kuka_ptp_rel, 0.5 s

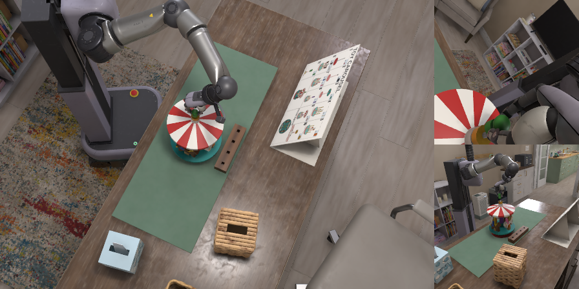R joints 111 -13 -77 85 -141 105 -57, 371 -376 312, 1 -1 -100, -97 23 -1, 6, tips 13 25 104, 13 49 105, 5 38 53, -8 36 47. Torso joints 817. Base. Camera 345 -1005 1671, 6 35 -93, 100 -8 4

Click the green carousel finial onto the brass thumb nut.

PTP_REL {A1 -0.03, A2 -0.24, A3 0.10, A4 0.07, A5 0.13, A6 0.00, A7 0.37}
GRIP(0.0)
